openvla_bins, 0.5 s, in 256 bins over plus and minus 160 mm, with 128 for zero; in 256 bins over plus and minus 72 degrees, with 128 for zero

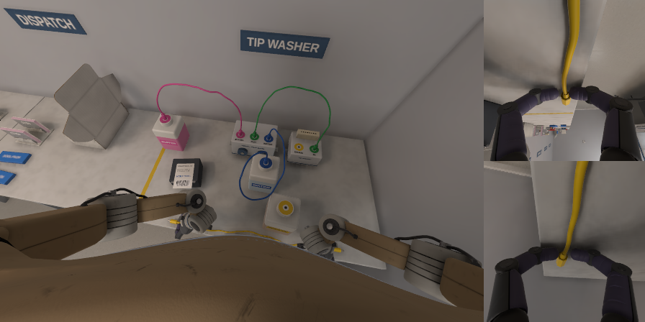R 338 334 709, 53 44 72, 4 -87 49, 15, tips 0 -16 130, 0 16 130. L -254 251 757, -56 31 77, -19 86 -48, 13, tips 0 14 129, 0 -15 130. Base. Head 6 60. Camera 1582, 0 -50 -87

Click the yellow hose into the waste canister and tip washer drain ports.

128 128 128 128 128 128 7 128 132 128 128 123 128 128 128 128 128 128 128 10 128 129 128 128 132 129 128 128 128 128 128
